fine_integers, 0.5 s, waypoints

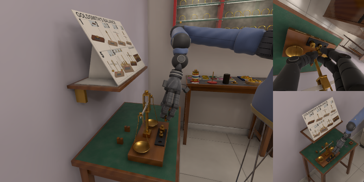R 596 -16 128, 25 44 -86, -31 88 36, 0, tips 0 -11 176, 15 14 179, -15 6 176. Base. Camera 616 605 462, 17 -93 -33, -99 -16 -4
59599,-1590,12837,-3697,27346,6027,0,0,-1129,17637,1517,1404,17888,-1517,556,17605,0,0,0

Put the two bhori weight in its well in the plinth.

61779,5937,8513,-6146,27410,6238,0,0,-442,17364,1517,494,17511,-1517,524,17590,5,7,3
